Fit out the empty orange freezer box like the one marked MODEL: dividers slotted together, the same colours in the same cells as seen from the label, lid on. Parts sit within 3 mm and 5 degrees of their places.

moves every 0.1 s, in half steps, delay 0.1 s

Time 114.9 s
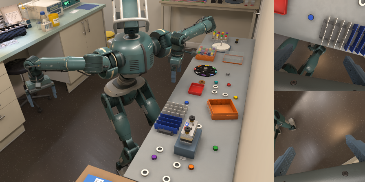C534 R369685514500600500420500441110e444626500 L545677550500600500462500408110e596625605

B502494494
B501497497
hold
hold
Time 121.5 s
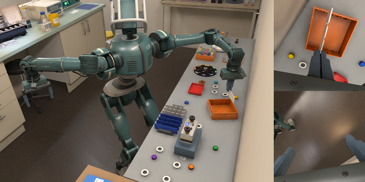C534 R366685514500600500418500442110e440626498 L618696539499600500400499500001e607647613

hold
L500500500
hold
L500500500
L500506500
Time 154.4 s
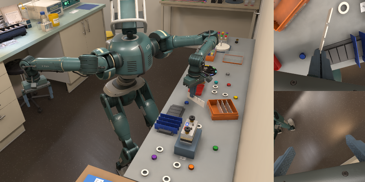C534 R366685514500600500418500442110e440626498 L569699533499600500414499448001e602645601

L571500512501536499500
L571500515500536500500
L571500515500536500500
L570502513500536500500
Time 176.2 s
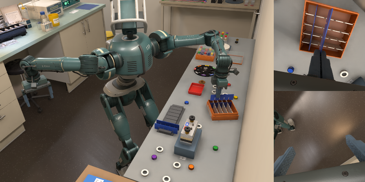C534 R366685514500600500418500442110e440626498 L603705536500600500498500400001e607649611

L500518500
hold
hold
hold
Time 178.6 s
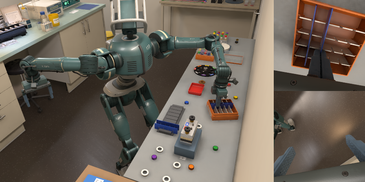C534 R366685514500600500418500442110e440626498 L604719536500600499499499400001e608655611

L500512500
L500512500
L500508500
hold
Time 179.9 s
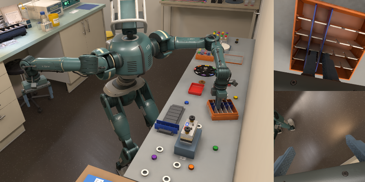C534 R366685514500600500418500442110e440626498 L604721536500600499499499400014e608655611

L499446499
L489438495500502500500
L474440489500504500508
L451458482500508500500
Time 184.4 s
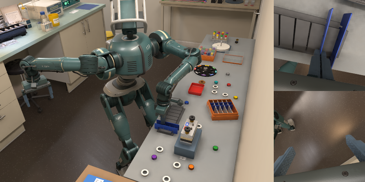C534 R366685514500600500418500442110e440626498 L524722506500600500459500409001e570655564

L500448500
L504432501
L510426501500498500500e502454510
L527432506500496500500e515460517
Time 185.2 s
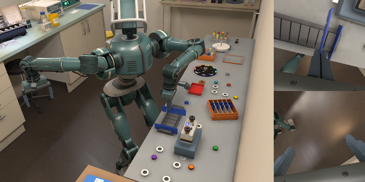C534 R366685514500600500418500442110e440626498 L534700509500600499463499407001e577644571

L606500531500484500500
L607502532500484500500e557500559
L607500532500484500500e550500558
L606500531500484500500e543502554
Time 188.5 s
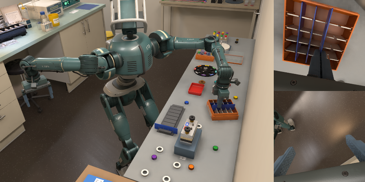C534 R366685514500600500418500442110e440626498 L604716529500600500499500400001e606655605

L500512500
L500510500
L500510500
L500510500
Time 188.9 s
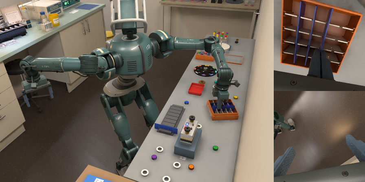C534 R366685514500600500418500442110e440626498 L604719529500600500499500400001e606656604

L500512500e500500500
L500512500e500500500
L500510500
L500508500
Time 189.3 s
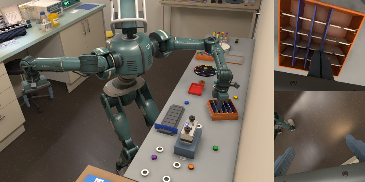C534 R366685514500600500418500442110e440626498 L604721529500600500499500400001e606656604

hold
L500502500
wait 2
L500500500500500500513
hold
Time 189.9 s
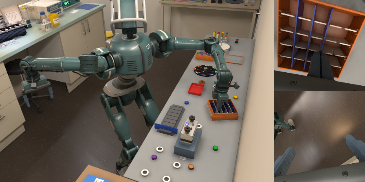C534 R366685514500600500418500442110e440626498 L604722529500600500499500400001e606657604

hold
hold
L500496500
L500488500
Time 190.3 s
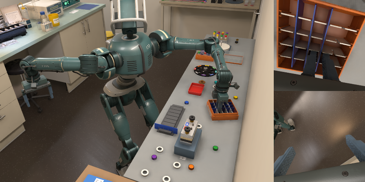C534 R366685514500600500418500442110e440626498 L604722529500600500499500400014e606657604

L500474500
L500454500
L494440497
L481438493500502500500e493466496
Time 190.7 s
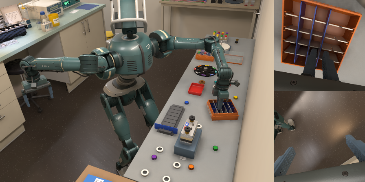C534 R366685514500600500418500442110e440626498 L604716529500600500499500400014e606654605

L463448487500506500508
L440464476500508500500
L421482470500510500500
L406494466500514500500
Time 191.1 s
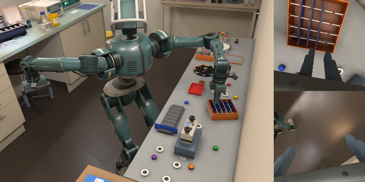C534 R366685514500600500418500442110e440626498 L596705526500600499495499400022e604649602

L401500465500514500500
L400500463500514500500e464488444
L401500462500514500500
L398498462500516500500
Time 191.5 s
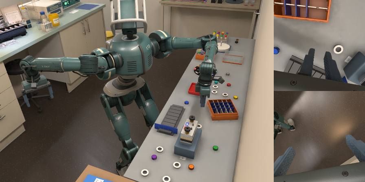C534 R366685514500600500418500442110e440626498 L575704519500600500485500401022e597647591

L400500463500516500500
L400500463500514500500
L400500463500514500500e440500444
L400500463499514501500e435494447
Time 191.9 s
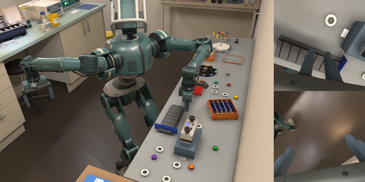C534 R366685514500600500418500442110e440626498 L553704510500600500474500403022e586647578

L403502463499514501500
L407504465500514500500
L417510469500512500500
L437520476500510500500
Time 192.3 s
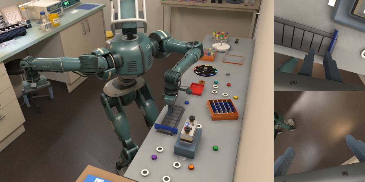C534 R366685514500600500418500442110e440626498 L531705502500600500464500407022e571647566

L460526484499506501500
L480524492
L494518497
hold
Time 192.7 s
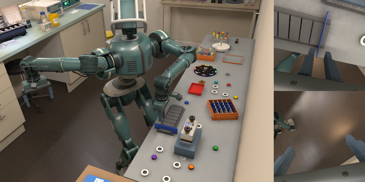C534 R366685514500600500418500442110e440626498 L521709499500600500459500409022e563651562

hold
L500500500
hold
L500502500
L500508500
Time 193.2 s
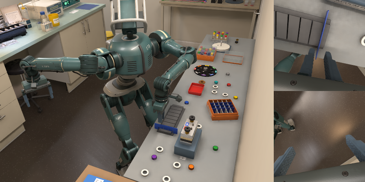C534 R366685514500600500418500442110e440626498 L521711499500600500459499409022e563652561

L501518501500502500500
L501530501
L501538501
L500538500e499510499
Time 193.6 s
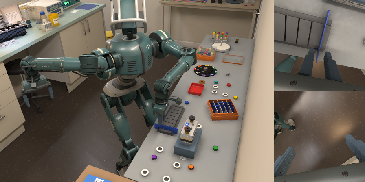C534 R366685514500600500418500442110e440626498 L521716499500600500458500409022e563654561

L500532500e497508497
L500522500
L500512500
L500504500
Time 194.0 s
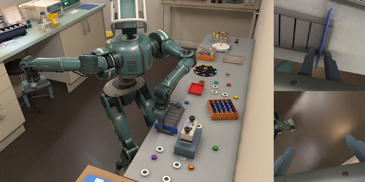C534 R366685514500600500418500442110e440626498 L521722499500600500458500409022e563656561

hold
L500500500500500500478
hold
hold
hold
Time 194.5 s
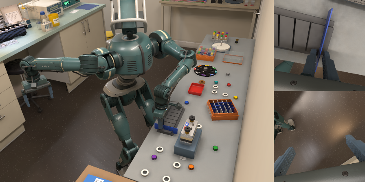C534 R366685514500600500418500442110e440626498 L521722499500600500458500409011e563657561

hold
hold
L500496500
L500488500
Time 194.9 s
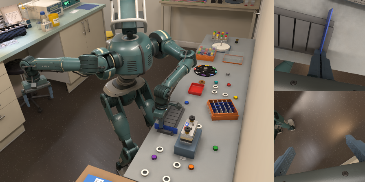C534 R366685514500600500418500442110e440626498 L521722499500600500458500409001e563657561

L500474500
L500454500
L500436500
L500424500
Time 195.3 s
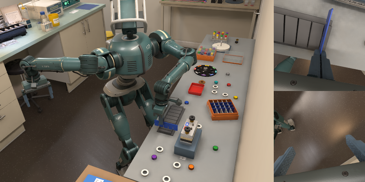C534 R366685514500600500418500442110e440626498 L521714499500600500458499409001e563654561

L500416500
L500414500e489452506
L504418501
L513426504501498499500
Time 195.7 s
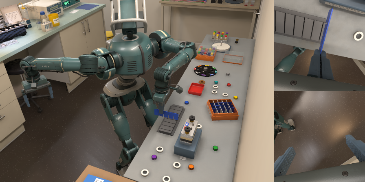C534 R366685514500600500418500442110e440626498 L521696499500600500458499409001e562645562

L530440509501496499500
L554460515500492500500
L578478522500488500500
L593492527500486500500
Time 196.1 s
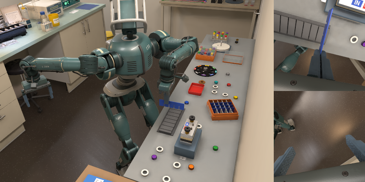C534 R366685514500600500418500442110e440626498 L530684502500600500463500407001e565639566

L599500530500486500500e569498543
L601502529500486500500e565496548
L601500529500486500500e558498546
L601500529500484500500e552504544
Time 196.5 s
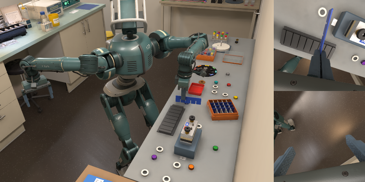C534 R366685514500600500418500442110e440626498 L552684508500600499473499404001e580638575

L603500528501484499500e547506547
L603502528501486499500e541506544
L600500528500486500500e538506544
L600500528500486500500e534506543
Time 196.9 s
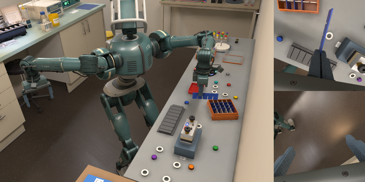C534 R366685514500600500418500442110e440626498 L575684514500600500484500401001e591639586

L601502529500486500500e529506536
L597504528500486500500e525508532
L584514524500486500500e521512528
L564530519500490500500
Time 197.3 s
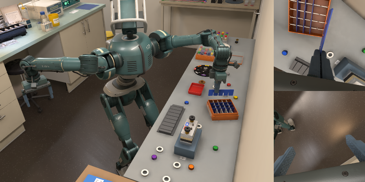C534 R366685514500600500418500442110e440626498 L596685521500600499495499400001e598641594

L541550511501494499500
L520568505
L507576501
L501572501
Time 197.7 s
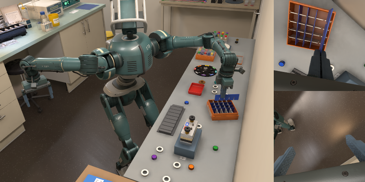C534 R366685514500600500418500442110e440626498 L604697523500600500499500400001e601646598

L500560500e504520501
L500542500
L499522499
L500508500
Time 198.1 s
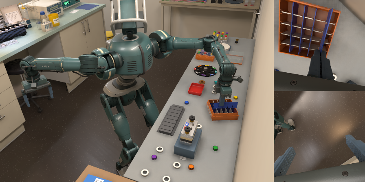C534 R366685514500600500418500442110e440626498 L604709523500600500499500400001e602651598

hold
hold
hold
L500504500499498501500
L499508501
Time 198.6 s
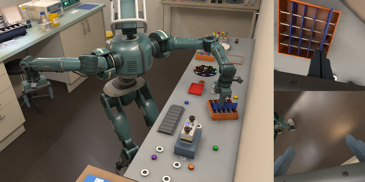C534 R366685514500600500418500442110e440626498 L604709523500600500499500400001e602652598

L500510503
L501510501
L500512500
L499510499
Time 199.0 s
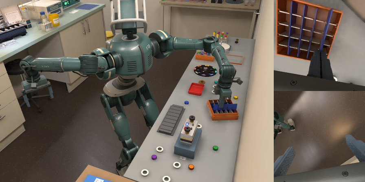C534 R366685514500600500418500442110e440626498 L604711523500600500500500400001e603653599

L499510499
L500510500
L500512500
L500512500
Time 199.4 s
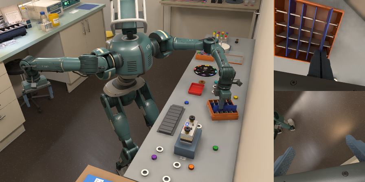C534 R366685514500600500418500442110e440626498 L604714523500600499500499400001e603654598

L500510500
L500510500
L500510500
L500510500
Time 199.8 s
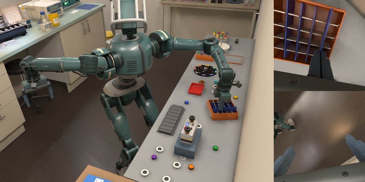C534 R366685514500600500418500442110e440626498 L604716523500600500500500400001e603655598

L500510500
L500512500
L500512500
L500510500
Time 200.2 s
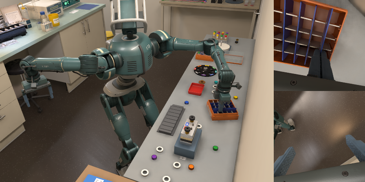C534 R366685514500600500418500442110e440626498 L604719523500600500500500400001e603657598

L500510500
L500510500
L500510500
L500510500
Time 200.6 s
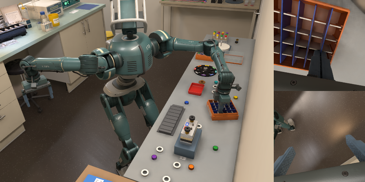C534 R366685514500600500418500442110e440626498 L604721523500600500500500400001e603658598

L500508500
hold
hold
L500500500500500500513
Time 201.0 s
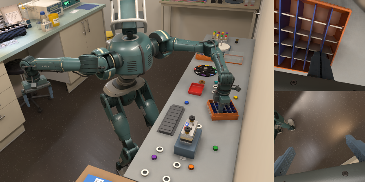C534 R366685514500600500418500442110e440626498 L604722523500600500500500400001e603659598

hold
hold
hold
hold
L500494500
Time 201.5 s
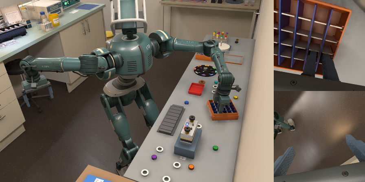C534 R366685514500600500418500442110e440626498 L604722523500600500500500400014e603659598

L500484500
L500466500
L500448500
L506438508e502466513
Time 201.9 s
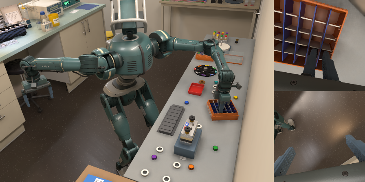C534 R366685514500600500418500442110e440626498 L604717523500600500500500400014e603657598

L512438522499500499514
L525450540500502497500
L539470561501502496500
L550486578500502494500
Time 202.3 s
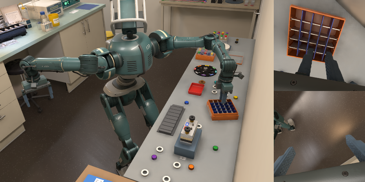C534 R366685514500600500418500442110e440626498 L608705529501600499499499400028e605651604

L554496589498502493500
L558500593500502494500e518500591
L558500593501502493500e511500587
L558500593501502493500e506504590
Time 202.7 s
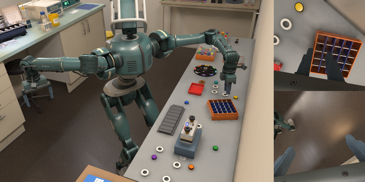C534 R366685514500600500418500442110e440626498 L620704549506600498497499400028e610651622

L558500593501502493500
L558500593500502494500
L558500593498504493500
L557500592500504492500
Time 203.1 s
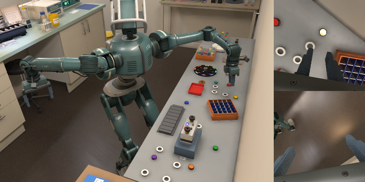C534 R366685514500600500418500442110e440626498 L633704570511599498495498400028e610653642

L558502593501502493500
L558502590501502493500
L559500592501502493500
L558500593501502493500
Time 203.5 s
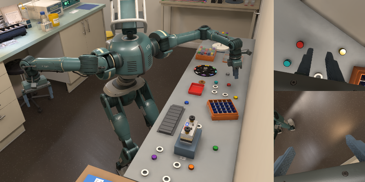C534 R366685514500600500418500442110e440626498 L646704590517598497493499400028e607657658

L558500593500502492500
L559500592500502492500
L559500592501502493500
L558500593500502494500
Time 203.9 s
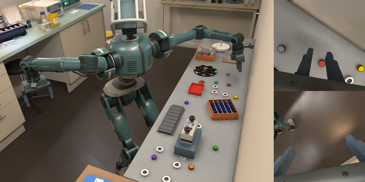C534 R366685514500600500418500442110e440626498 L659704610523597497491499400028e602661670

L558500593498502493500
L558500593500502492500
L559498592500502492500
L555500585500502492500
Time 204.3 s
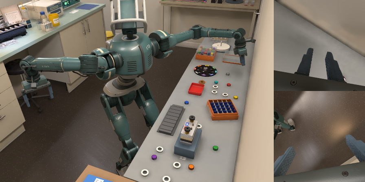C534 R366685514500600500418500442110e440626498 L672704631527596496489499401028e597663677

L549500576501502493500
L537498557
Re500498500 L524500536500502497500e500508500
L513500518500500497500
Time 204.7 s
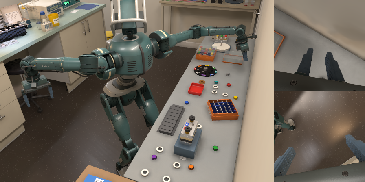C534 R366685514500600500418500442110e440626498 L681704646531595496488500401028e596663679

hold
hold
L499500499
hold
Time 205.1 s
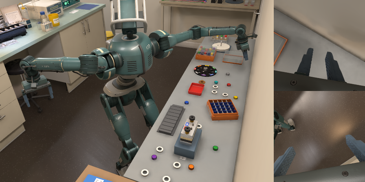C534 R366685514500600500418500442110e440626498 L682704648532595496488500401028e596664679

B500501501
B500505505
B499510510
B499514516
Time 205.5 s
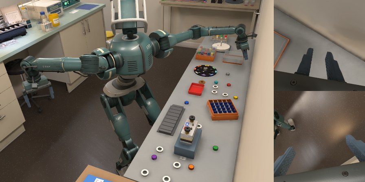C534 R368685514500600500419500441110e442626499 L682704650532595496489500401028e596664680

B498518521
B498522525
B497526528
B497529531
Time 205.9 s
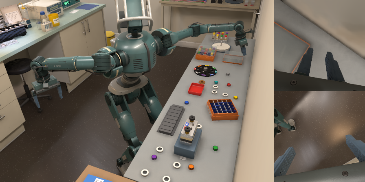C534 R381685512500600500423500436110e454626502 L686704670532595498496500400028e598664692

B497532535
B497534538
B496536539
B496537540
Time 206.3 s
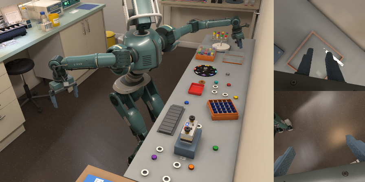C534 R403685511500600500431500428110e476626509 L689704702532595502507500400028e599664713

B496537541
B496536540
B496536539
B496534538
